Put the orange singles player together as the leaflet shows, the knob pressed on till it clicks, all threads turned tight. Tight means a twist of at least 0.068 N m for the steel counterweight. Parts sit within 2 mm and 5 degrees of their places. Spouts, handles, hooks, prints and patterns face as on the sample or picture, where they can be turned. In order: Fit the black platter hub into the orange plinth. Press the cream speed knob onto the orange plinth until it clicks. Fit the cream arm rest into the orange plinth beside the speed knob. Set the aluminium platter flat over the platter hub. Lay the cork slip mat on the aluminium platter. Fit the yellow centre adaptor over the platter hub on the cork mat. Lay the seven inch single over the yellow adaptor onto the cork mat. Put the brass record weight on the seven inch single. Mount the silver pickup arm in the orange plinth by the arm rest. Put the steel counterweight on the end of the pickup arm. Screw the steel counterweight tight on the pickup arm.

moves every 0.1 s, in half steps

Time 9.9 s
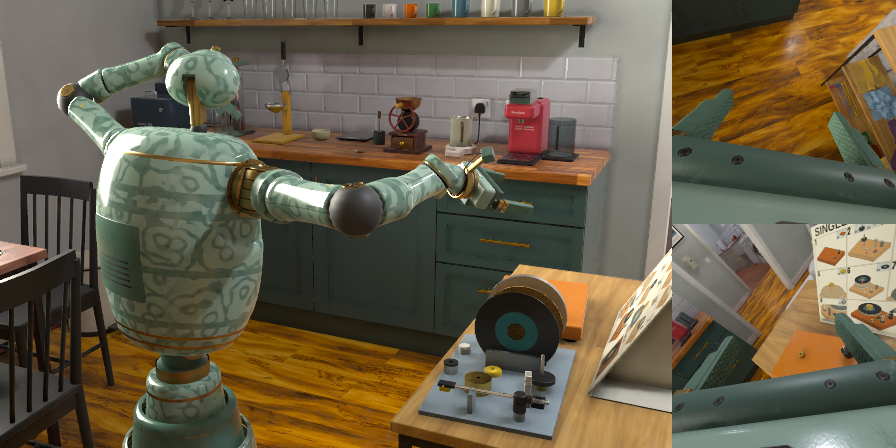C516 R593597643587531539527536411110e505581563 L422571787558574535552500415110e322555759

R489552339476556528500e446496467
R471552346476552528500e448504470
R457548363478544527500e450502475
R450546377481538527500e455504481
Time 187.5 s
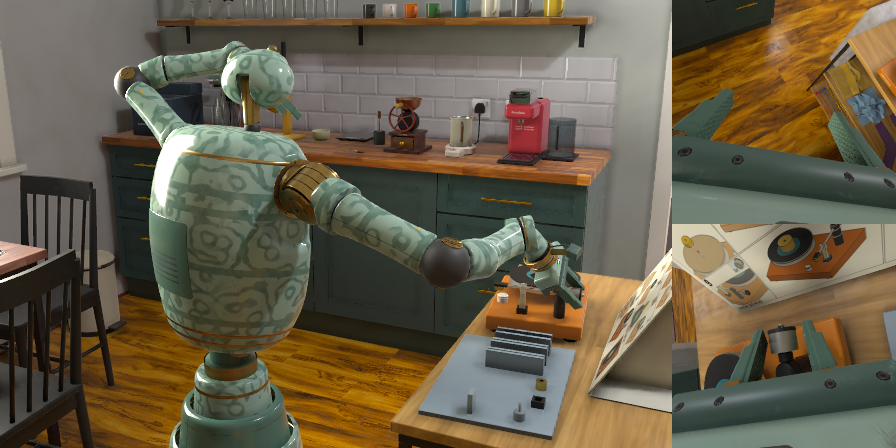C516 R631656645569570521470553421041e545611579 L465571787561574528542500409110e361544761

R501494504565498474500
R498496504548496483494
hold
R499500498493500504489
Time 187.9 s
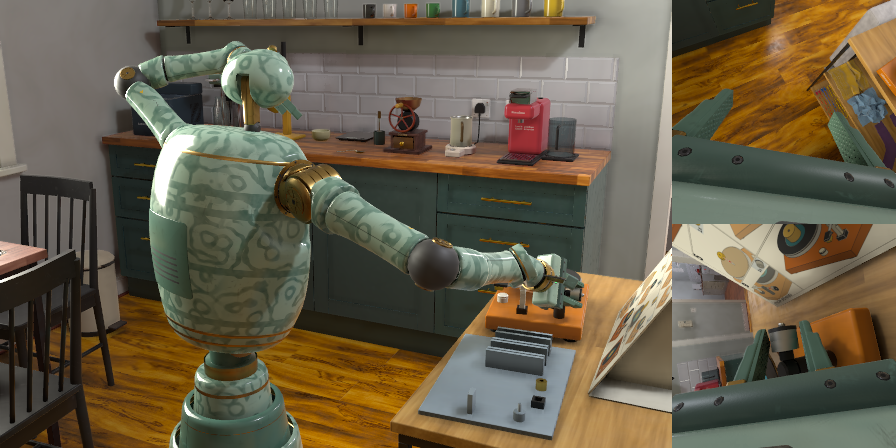C516 R631656645576548543480581444035e540609572 L465571787561574528542500409110e361544761

R500500497469502510500
R499502496453500516500
R499504496441500524500
R498504494431502527500
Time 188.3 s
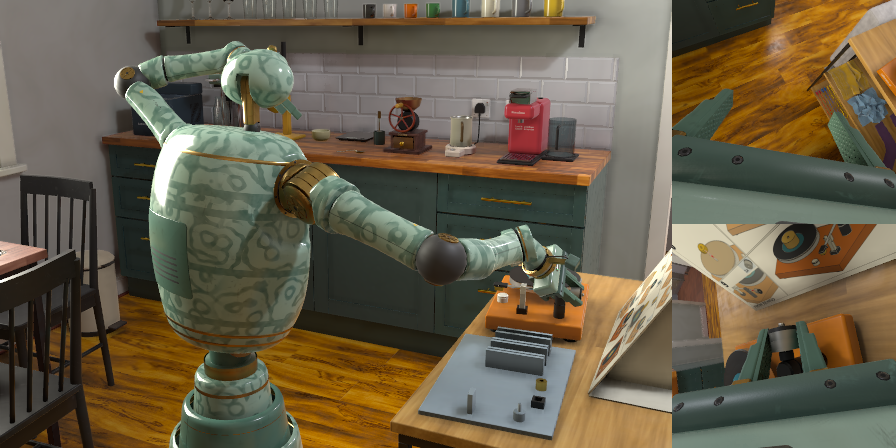C516 R631656645569568524471556422028e545609578 L465571787561574528542500409110e361544761

R498504494425500529500
R496502493419500532500
R496500493419502532500
R498498494422502529500
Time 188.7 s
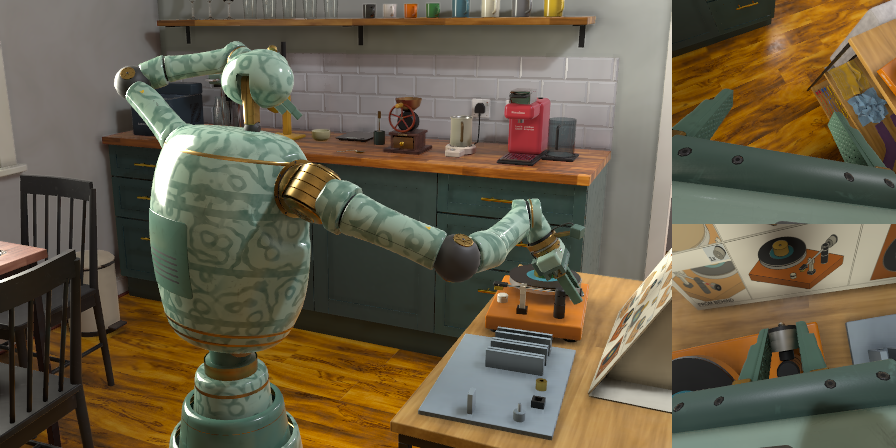C516 R630656644551583478466497406028e555615600 L465571787561574528542500409110e361544761

R498496494428500527500
R498496494436500523500
R499496496450502519500
R497496497464502513500
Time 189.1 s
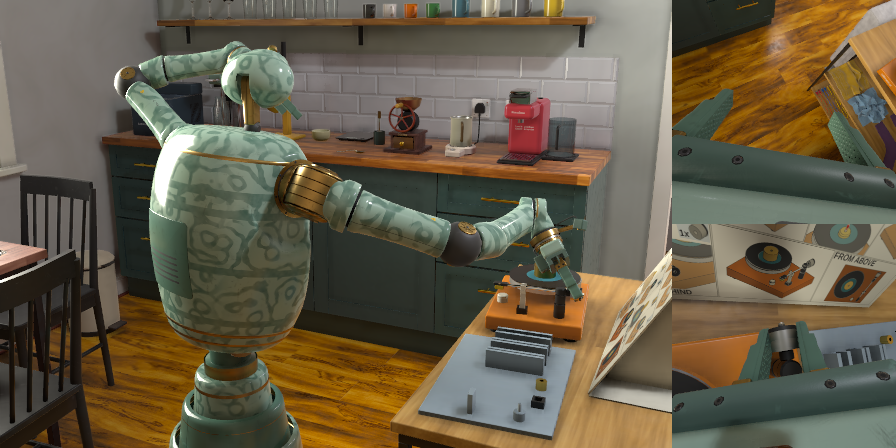C516 R630656643537572440471448420028e559615623 L465571788561574528542500409110e361544761

R497496497478500508500
hold
hold
R499500498500500500500
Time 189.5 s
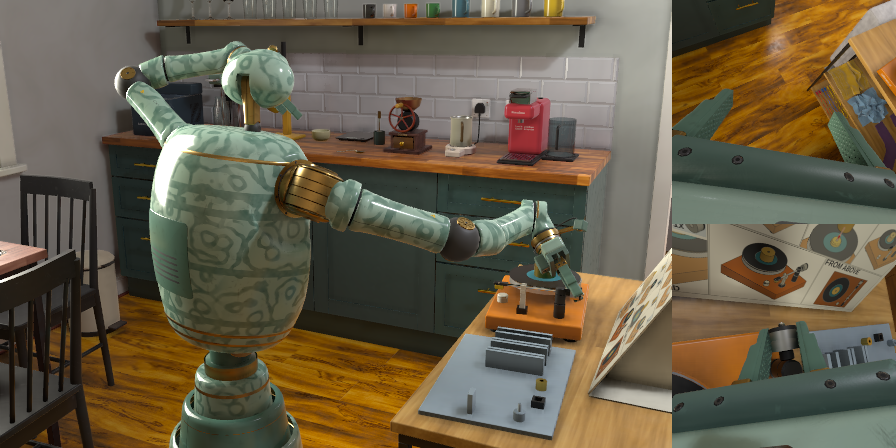C516 R630655643534567434473440425029e559615628 L465571787561574528542500409110e361544761

R499500498507500496500
R500500500515500493500
R501500502512500495500
R500500500506500498500
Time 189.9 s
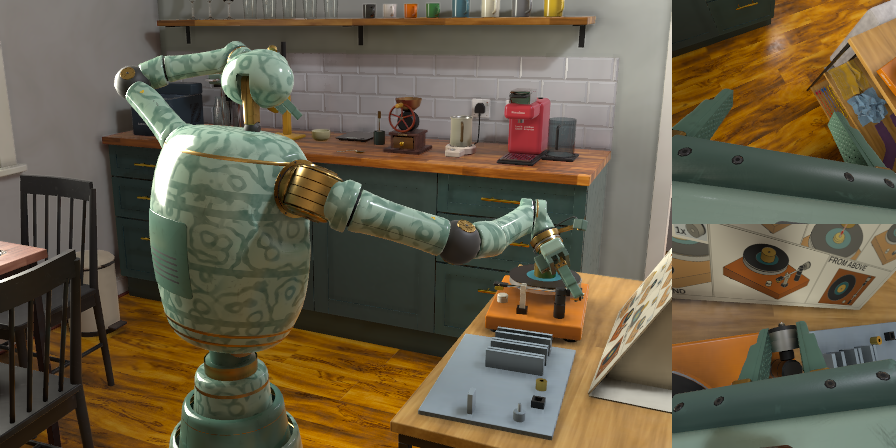C516 R630655643536570439471446421029e559615625 L465571787561574528542500409110e361544761

hold
R500500500502500499513
hold
hold
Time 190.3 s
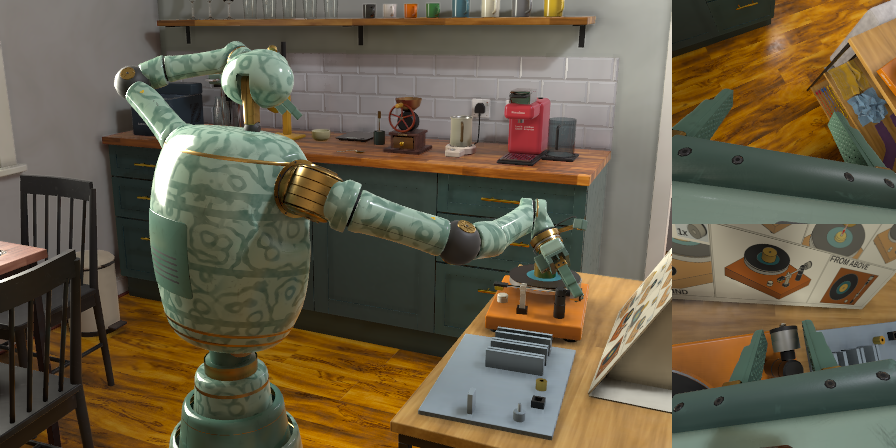C516 R630655643537571440471447420042e559615624 L465571787561574528542500409110e361544761

hold
R498498501
R497496503
R497492505
R495484507
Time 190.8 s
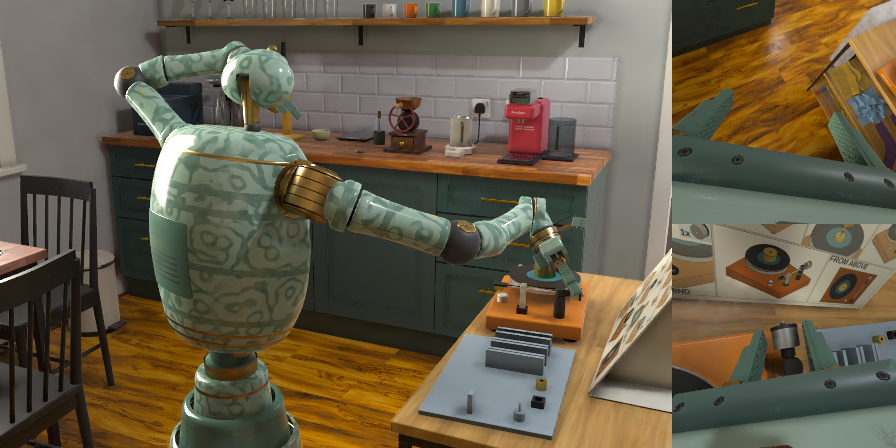C516 R629654644537571440471447420042e559615624 L465571787561574528542500409110e361544761

R492476509
R490472513503500497500
R490472516509498495500
R489478515515498490500e501496473
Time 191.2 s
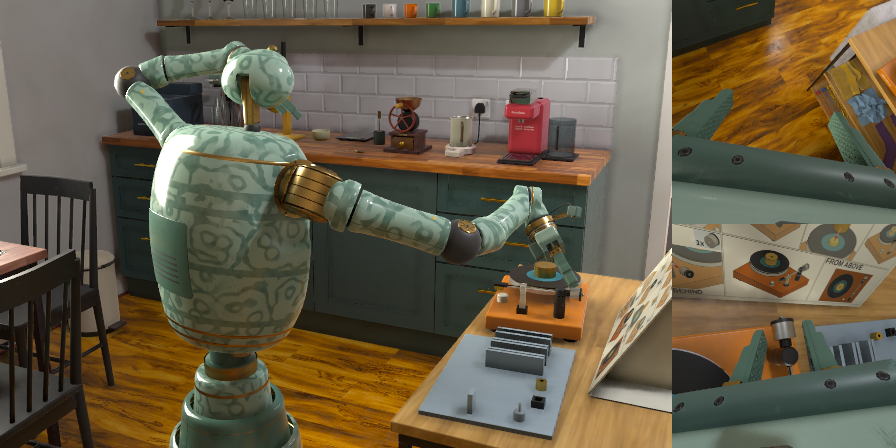C516 R627648648540572443470452418042e559615623 L465571787561574528542500409110e361544761

R483484514520498483500e498500460
R472488516524498479500
R459490517527498480500
R448494516529498478500
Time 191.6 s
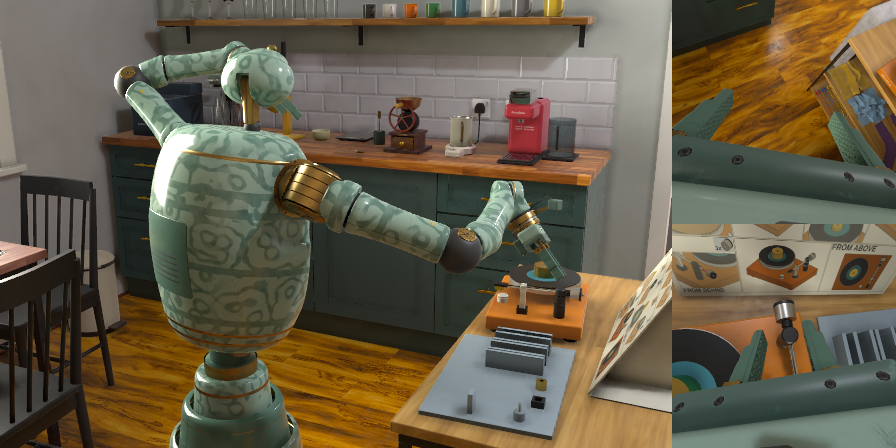C516 R620646651552574458466474410042e558616613 L465571787561574528542500409110e361544761

R439494512529496478500
R440494509526496481500
R448494507521498485500
R463494505515500490500
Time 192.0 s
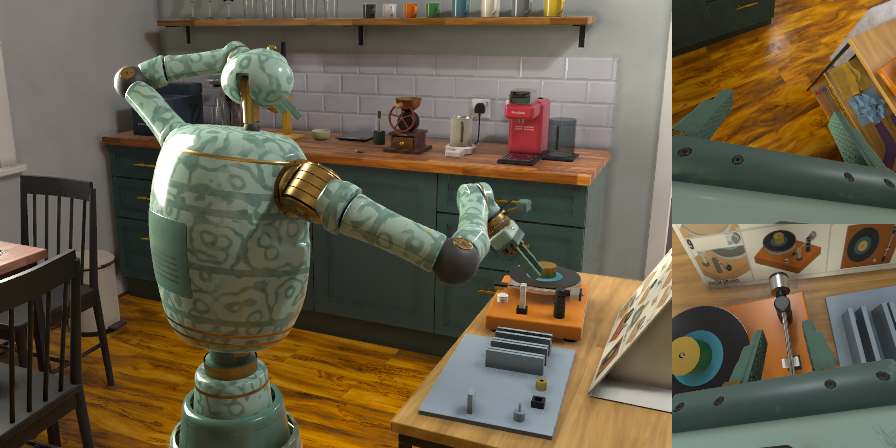C516 R608645653563572473466495406042e554617600 L465571787561574528542500409110e361544761

R479496503510500494500
R490498501
hold
hold
hold
